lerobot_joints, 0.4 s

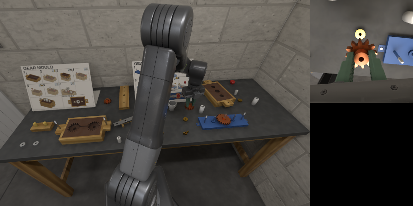R joints 40 39 83 0 58 -40, 413 -376 149, 0 0 -100, 1 -100 0, 23. Torso joints 458. Base. Camera -89 -25 705, 70 -20 -69, -27 -96 0
{"j1.pos": 39.6, "j2.pos": 38.8, "j3.pos": 82.9, "j4.pos": 0.2, "j5.pos": 58.3, "j6.pos": -40.2, "grip.pos": 21, "t1.pos": 458.1, "forward.pos": 0.0, "left.pos": 0.0, "turn_left.pos": 0.0}

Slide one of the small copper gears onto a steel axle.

{"j1.pos": 49.7, "j2.pos": 44.0, "j3.pos": 73.6, "j4.pos": -0.1, "j5.pos": 62.5, "j6.pos": -52.0, "grip.pos": 0, "t1.pos": 458.1, "forward.pos": 0.0, "left.pos": 0.0, "turn_left.pos": 0.0}
